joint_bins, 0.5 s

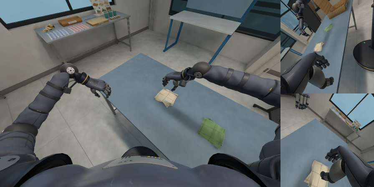R joints 77 60 -88 112 73 -47 12, 516 -187 244, 0 0 -100, 72 69 0, 44, tips 15 17 124, 21 76 126, 4 76 125, -12 77 121, -28 79 109. L joints 31 48 -26 100 89 -89 -60, 465 243 212, 0 0 -100, 1 100 0, 39, tips 15 -20 125, 21 -74 126, 4 -74 125, -12 -74 122, -28 -76 109. Torso joints 835. Base. Head 0 54. Camera 123 0 716, 58 0 -81, 0 -100 0

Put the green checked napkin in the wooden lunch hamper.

128 128 128 128 128 128 128 116 128 128 128 128 128 128 128 128 128 128 128 128 128 128 128 127 128 128 128 128 128 128 102 128 128 128 128 128 128 128 128 128 128 128 128 128 128 128 128 157 124 68 128 128
